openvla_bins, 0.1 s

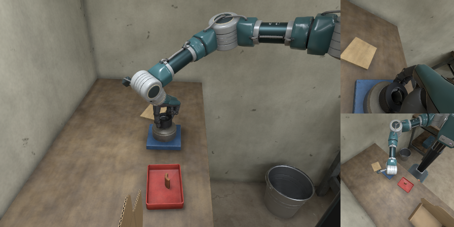R -21 21 881, 0 81 59, 58 -48 66, 57, tips 14 9 124, 24 81 125, 7 81 126, -10 43 56, -22 42 51. Base. Camera 1486, 1 -81 -59

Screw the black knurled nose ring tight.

128 128 128 128 96 105 173 128 128 128 128 129 128 128 129 128 128 127 129 128 126 130 128 128 128
